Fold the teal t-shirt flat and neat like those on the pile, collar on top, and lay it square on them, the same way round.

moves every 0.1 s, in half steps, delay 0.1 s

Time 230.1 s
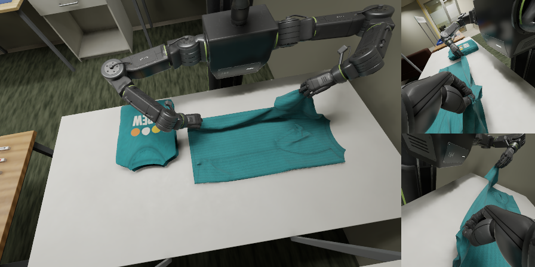C563 R478683361494594534599501515000t515542601i518551607m505547606r490541603l477542591e405632390 L594654376495595530596496527000t510457600i518455605m506451607r489459603l477458592e658624428

R498500522491500499500 L492500548501490497500
R499502520493500498500 L492504548501490497500
R499502520493500498500 L494506547502490499500
R498504518493500498500 L494510547504492499500
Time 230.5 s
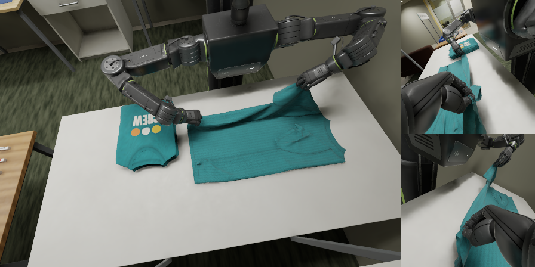C563 R478684365495596528599501514000t515542601i518551607m505547606r490541603l477542591e403633395 L593654384496596529594494533000t510457600i518455605m506451607r489460602l477458592e658629435

R498504518493500498500 L493512545503492497500e497522537
R499504513 L495510532e497512527
Le499502515
hold
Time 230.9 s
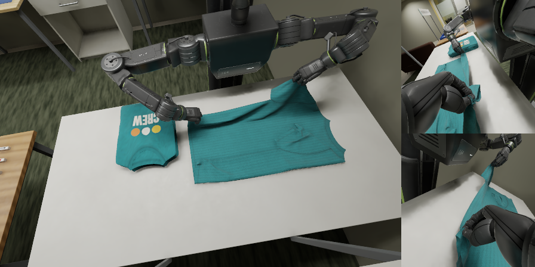C563 R478684367496597525599500514000t515542601i518551607m505547606r490541603l477542591e402633399 L592656392496595530592492538000t510457600i518455605m506451607r489460602l477458592e658634442

hold
hold
R501498502498500501500
hold
